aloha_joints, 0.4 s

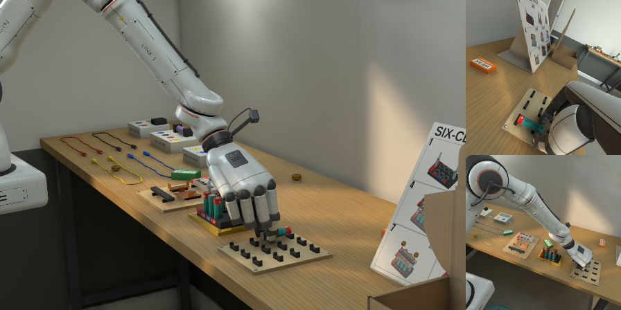R joints 41 35 108 -85 27 121, 509 -475 33, 20 -2 -98, -8 -100 0, 9, tips 22 45 177, 22 88 178, 9 62 106, -14 57 94, -30 56 84. Torso joints 510. Camera -331 -1728 567, 51 83 -24, 85 -53 -3
[0.712, 0.606, 1.889, -1.483, 0.480, 2.115, 0.06, 0.022, 0.045, 0.177, 0.022, 0.088, 0.178, 0.009, 0.062, 0.106, -0.014, 0.057, 0.094, -0.030, 0.056, 0.084, 0.510]

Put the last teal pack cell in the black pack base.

[0.712, 0.606, 1.888, -1.482, 0.481, 2.113, 0.02, 0.022, 0.048, 0.177, 0.022, 0.083, 0.178, 0.008, 0.062, 0.105, -0.014, 0.057, 0.093, -0.030, 0.056, 0.083, 0.510]
